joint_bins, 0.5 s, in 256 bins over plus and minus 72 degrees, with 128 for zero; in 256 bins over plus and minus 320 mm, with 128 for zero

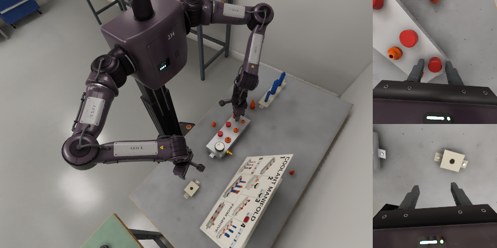R joints 85 57 -110 110 -67 -11 122, 406 -248 972, 0 0 -100, 34 -94 0, 68. L joints 78 42 -111 105 -63 -17 16, 395 174 922, 0 0 -100, -72 70 0, 46. Torso joints 891. Base. Camera 670 -380 1848, -42 31 -85, 73 67 -12

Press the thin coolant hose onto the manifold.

128 128 128 128 128 128 128 157 141 147 128 135 121 138 117 94 128 128 128 128
